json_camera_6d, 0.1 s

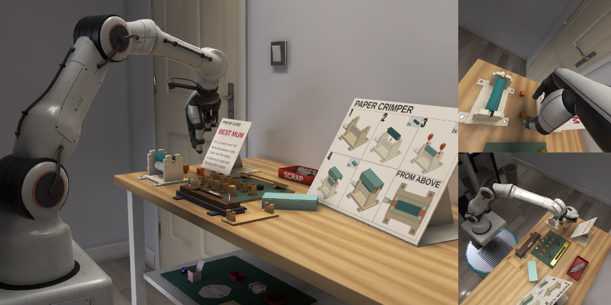R -102 -24 1659, 2 98 19, -25 -18 95, 32, tips 22 30 177, 22 104 178, 9 62 105, -14 57 94, -30 55 85. Camera 365, -1 -99 -17
{"arm": {"position": [-0.102, -0.024, 1.659], "rotation": [-0.969, 0.067, -0.237, -0.246, -0.183, 0.952], "gripper": 0.032, "thumb": [0.022, 0.030, 0.177], "index": [0.022, 0.104, 0.178], "middle": [0.009, 0.062, 0.105], "ring": [-0.014, 0.057, 0.094], "little": [-0.030, 0.055, 0.085]}}

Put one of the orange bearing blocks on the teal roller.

{"arm": {"position": [-0.093, 0.002, 1.666], "rotation": [-0.901, 0.085, -0.425, -0.433, -0.182, 0.883], "gripper": 0.032, "thumb": [0.022, 0.030, 0.177], "index": [0.022, 0.104, 0.178], "middle": [0.009, 0.062, 0.105], "ring": [-0.014, 0.057, 0.094], "little": [-0.030, 0.055, 0.085]}}
